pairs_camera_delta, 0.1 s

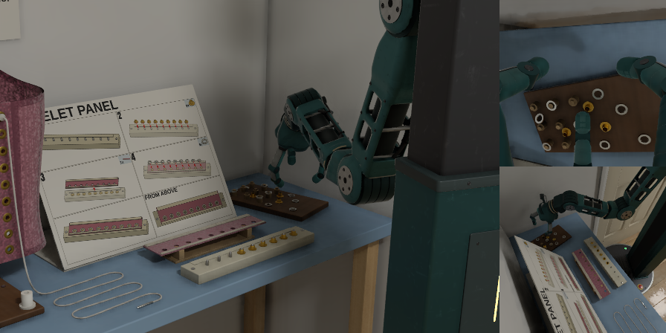R 104 13 1885, 2 77 63, 16 62 -76, 76, tips 0 -47 153, 40 23 152, -40 23 152. Base. Camera 1391, 3 -95 -30

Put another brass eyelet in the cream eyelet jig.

position x=-3 y=-2 z=-2 rotation rx=-1.4 ry=+0.0 rz=+0.8 grip=-1 index index_x=+0 index_y=+0 index_z=+0 middle middle_x=+0 middle_y=+0 middle_z=+0 | base forward=+0 left=+0 turn_left=+0.0
